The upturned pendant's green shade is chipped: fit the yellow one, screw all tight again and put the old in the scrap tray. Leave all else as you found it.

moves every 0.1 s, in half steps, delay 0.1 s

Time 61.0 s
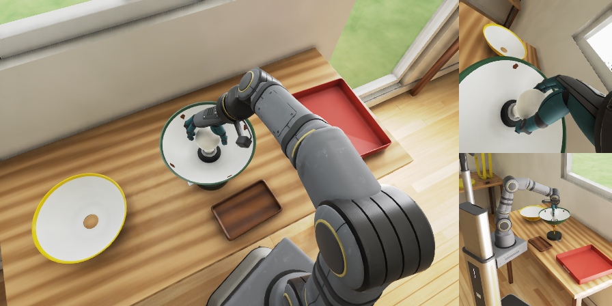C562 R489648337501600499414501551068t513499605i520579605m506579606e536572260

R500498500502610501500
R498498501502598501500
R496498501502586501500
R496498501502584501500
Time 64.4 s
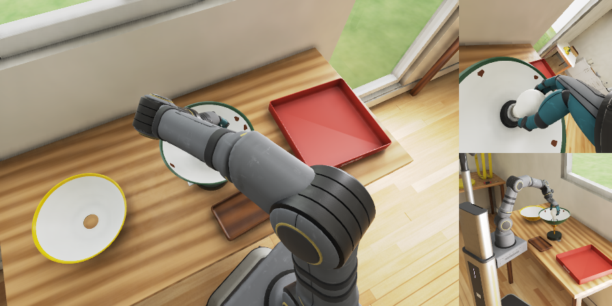C562 R488647337500600499567501575052t513506605i520570605m505571605e529573264

R501498498500370500500
R501498498500380500500
R501498498501392502500
R502498501501404502500
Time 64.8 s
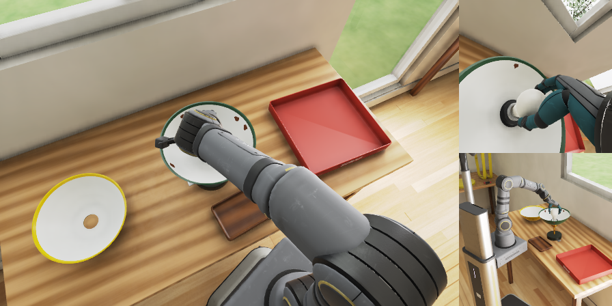C562 R488647337501600499497501600051t514507605i520571605m505571605e535570252

R502498501501412502500
R504498501499416502500
R502498501499412502500
R501498502499408502500
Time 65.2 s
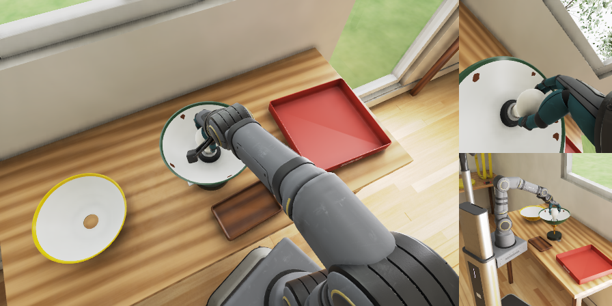C562 R489647337501600500447501585051t514508605i520572605m505572605e537570252

R499496502499400502500t498514499i499489500
R499496502499388502500
R499496502499372504500
R501496502497362503500
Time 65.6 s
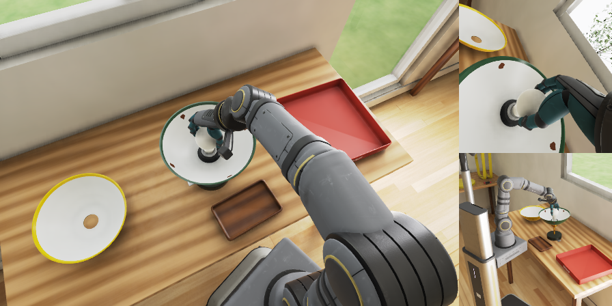C562 R488647337502600501409501541052t513507605i520571605m505572605e535572261

R501498502497358503500e485542616
R501498502498358501500
R501498502498364501500
R501498502498382501500
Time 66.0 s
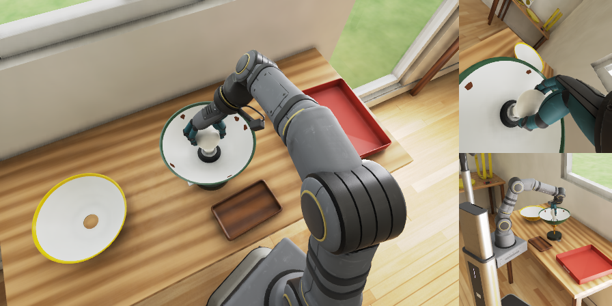C562 R488647337501600501408501462052t512507605i520571605m506571605e532579279

R501498502496406501500
R499496502498442499500t501516498i499491499
R499494502
hold
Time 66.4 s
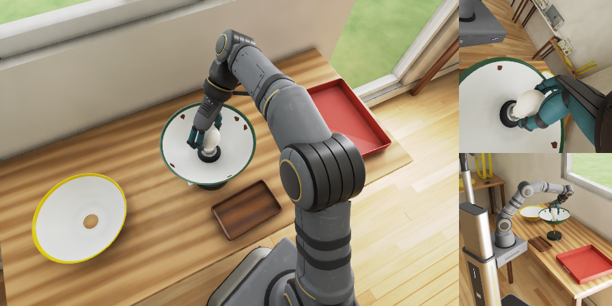C562 R489647337500600500438500421051t512506605i520570605m506571605e529585288

hold
R500498500
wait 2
R502482501
R506462502500502500500t502517499i499492500m500491499
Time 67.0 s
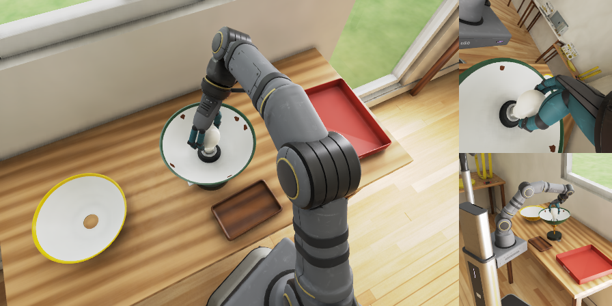C562 R489646337500600500439500420052t512506604i520570605m506570605e529585288

R525430507500516500500
R552408516500534500500
R586396525500552500500
R615400533500564500500
